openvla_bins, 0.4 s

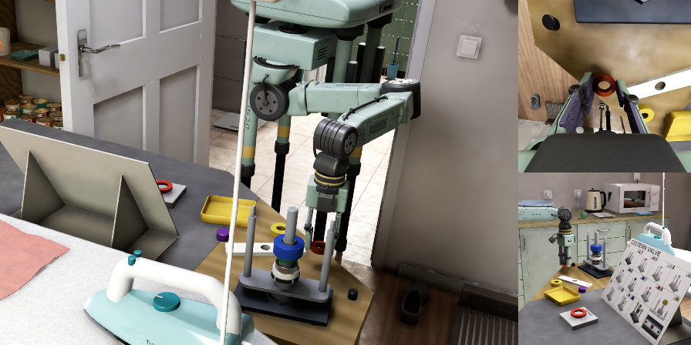R 134 152 1328, -8 90 43, -97 -16 16, 36. Camera 760, 8 -90 -43

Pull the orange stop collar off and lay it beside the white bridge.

129 152 144 128 128 128 55
